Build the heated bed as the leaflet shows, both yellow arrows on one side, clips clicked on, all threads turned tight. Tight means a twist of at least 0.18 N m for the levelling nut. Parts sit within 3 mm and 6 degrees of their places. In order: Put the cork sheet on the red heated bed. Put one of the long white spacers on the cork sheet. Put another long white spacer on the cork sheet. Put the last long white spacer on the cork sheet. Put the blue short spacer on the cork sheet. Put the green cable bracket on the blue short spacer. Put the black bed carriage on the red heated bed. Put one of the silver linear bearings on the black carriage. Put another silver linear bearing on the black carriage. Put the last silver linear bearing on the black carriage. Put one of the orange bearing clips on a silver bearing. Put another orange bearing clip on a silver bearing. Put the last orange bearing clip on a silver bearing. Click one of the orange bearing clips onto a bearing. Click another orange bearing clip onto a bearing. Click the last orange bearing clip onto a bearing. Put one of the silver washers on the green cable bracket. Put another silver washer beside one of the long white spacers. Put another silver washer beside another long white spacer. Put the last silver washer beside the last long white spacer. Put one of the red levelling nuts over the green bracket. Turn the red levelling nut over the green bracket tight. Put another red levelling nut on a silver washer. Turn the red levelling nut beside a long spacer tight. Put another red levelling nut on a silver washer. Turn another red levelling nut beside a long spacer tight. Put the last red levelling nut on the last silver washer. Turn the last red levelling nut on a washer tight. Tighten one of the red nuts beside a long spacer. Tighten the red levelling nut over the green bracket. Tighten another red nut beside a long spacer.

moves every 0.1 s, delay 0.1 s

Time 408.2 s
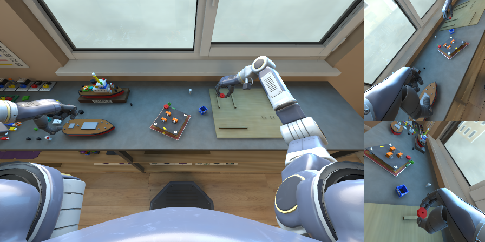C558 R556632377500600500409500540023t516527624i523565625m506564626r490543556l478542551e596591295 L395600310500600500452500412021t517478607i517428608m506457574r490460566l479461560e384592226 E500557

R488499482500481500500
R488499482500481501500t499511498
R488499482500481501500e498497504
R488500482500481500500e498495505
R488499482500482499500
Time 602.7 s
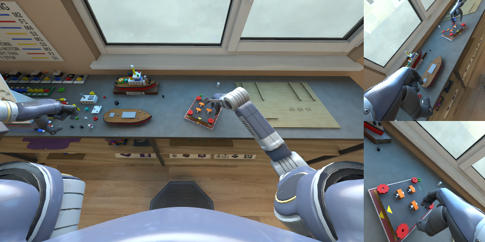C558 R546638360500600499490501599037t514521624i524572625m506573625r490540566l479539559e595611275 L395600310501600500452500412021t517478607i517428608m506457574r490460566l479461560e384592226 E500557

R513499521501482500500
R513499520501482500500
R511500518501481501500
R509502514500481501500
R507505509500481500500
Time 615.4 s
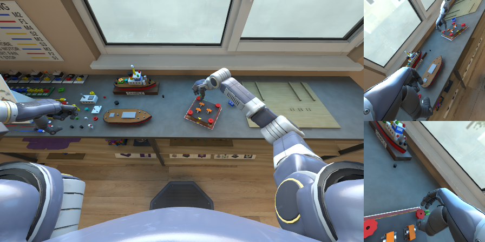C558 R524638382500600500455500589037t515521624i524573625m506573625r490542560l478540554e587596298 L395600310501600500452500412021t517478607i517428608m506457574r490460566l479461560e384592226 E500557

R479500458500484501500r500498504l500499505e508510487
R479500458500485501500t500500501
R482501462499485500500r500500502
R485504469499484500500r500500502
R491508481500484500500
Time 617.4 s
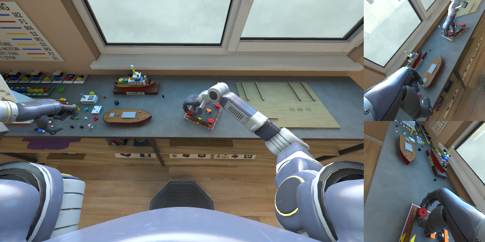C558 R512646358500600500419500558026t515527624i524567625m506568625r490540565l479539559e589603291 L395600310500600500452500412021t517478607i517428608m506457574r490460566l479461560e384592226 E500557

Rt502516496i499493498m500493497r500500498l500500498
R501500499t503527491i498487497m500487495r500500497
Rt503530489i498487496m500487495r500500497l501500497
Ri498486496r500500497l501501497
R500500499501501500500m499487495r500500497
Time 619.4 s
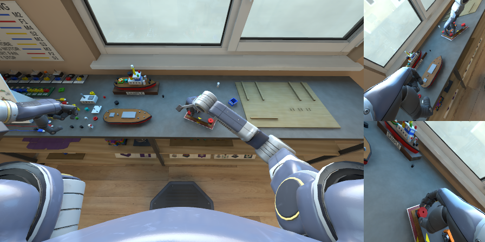C558 R512646358500600500477500597021t515529624i524565625m505565625r489543556l478542551e582610288 L395599310501600500452500412021t517478607i517428608m506457574r490460566l479461560e384592226 E500557

Rt507519494
Rt506521493
R502500499500500500500t504517495i499493498m500493498
R501500499500494500500t501506499i500498500m500498500
R501500500500489500500t500499500i500501500m500501500
R501498499500490500500t500498500i500502500m500502500
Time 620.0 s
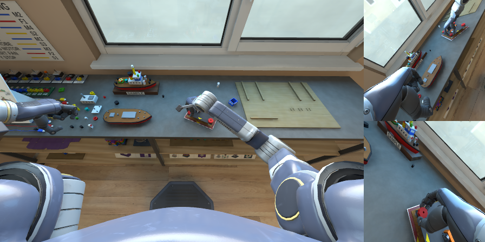C558 R512646358500600500469500595023t516527624i524565625m505566625r489543556l478542551e583610288 L395600310501600500452500412021t517478607i517428608m506457574r490460566l479461560e384592226 E500557

R501495499500495500500t500500499i499500500m500500499
R501491499500497500500t500499500i500501500m500501500
R500486499t500494500i500505500m500505500r500499501l500500501e504492506
R501479499500499500500t499493501i500507500m500506501r500498504l500499504e504489509
R501472499t499495500i500505500m501504500r500499503l500499503e503488511
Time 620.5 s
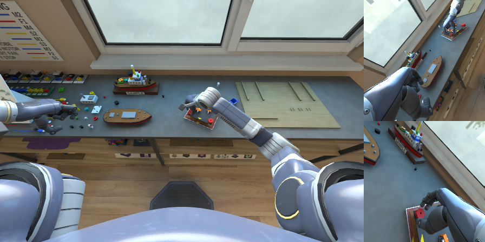C558 R512641358500600500463500593031t516524624i524570625m505570625r490543556l478542551e585608289 L395600310501600500452500412021t517478607i517428608m506457574r490460566l479461560e384592226 E500557

R502462499500498500500t499490500i500510500m501510500r500498506l501498505e503485513
R505455499500497500500t500484500i500516500m501517500r500500504l500500503e505481515
R516458501500497500500r500500504l500501503e512481509
R529466503500496500500t500491500m500509500r500500502l501500502
R541479504500496500500r500500502l501500501
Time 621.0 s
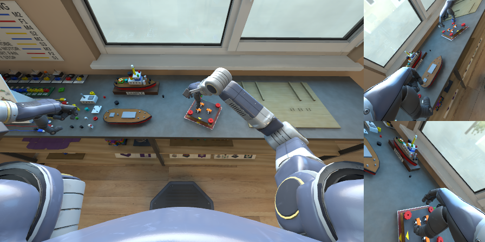C558 R519619359500600500458500591068t515505625i524588625m507589625r490541564l478541557e590598295 L395600310501600500452500412021t517478607i517428608m506457574r490460566l479461560e384592226 E500557

R548492504500496500500
R551498504500497501500r500500502l500499501
R550500505500497501500e521499478
R550500505500496500500r500499501
R550500504500496499500l501500501
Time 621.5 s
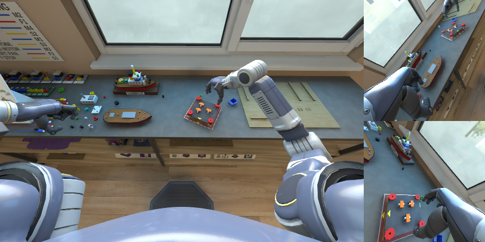C558 R542617362500600500453500588069t515504624i524589625m506589625r490541566l478539559e600598285 L395600310501600500452500412021t517478607i517428608m506457574r490460566l479461560e384592226 E500557

R550499505500497500500
R549499505500497500500
R544500504500496500500e511494491
R537500503500496500500e510493494
R527499502500496499500
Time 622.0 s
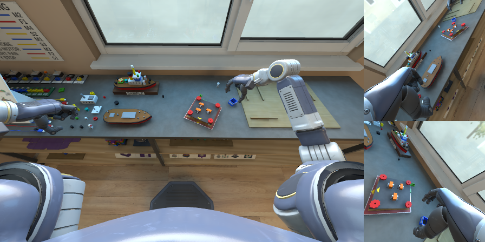C558 R569617365499600500446500584069t515504624i524589625m506589625r490540566l479539560e608596277 L395599310500600500452500412021t517478607i517428608m506457574r490460566l479461560e384592226 E500557

R518499501500497499500
R509500500500498500500
R503500499
hold
hold
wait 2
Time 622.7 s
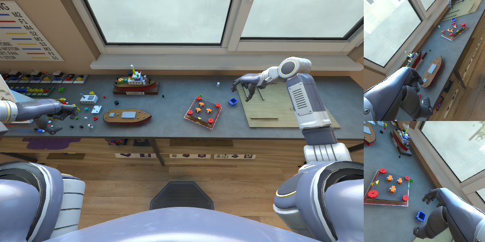C558 R574617365500600500443500582069t515504624i524589625m506589625r490540566l479539560e609595276 L395599310500600500452500412021t517478607i517428608m506457574r490460566l479461560e384592226 E500557

R499500499
hold
hold
hold
hold
hold
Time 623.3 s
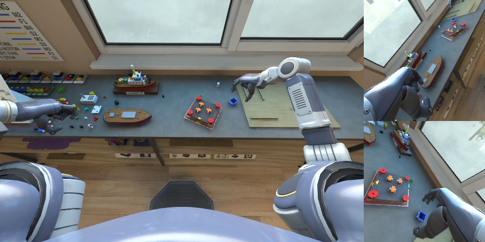C558 R574617365500600500443500582069t515504624i524589625m506589625r490540566l479539560e609595276 L395599310500600500452500412021t517478607i517428608m506457574r490460566l479461560e384592226 E500557

hold
hold
hold
hold
hold
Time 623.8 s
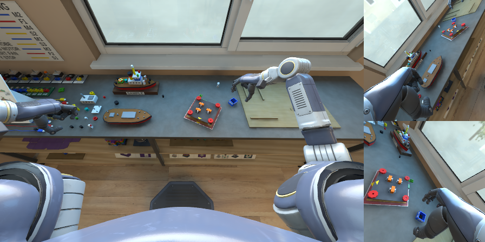C558 R574617365500600500443500582069t515504624i524589625m506589625r490540566l479539560e609595276 L395599310500600500452500412021t517478607i517428608m506457574r490460566l479461560e384592226 E500557

done
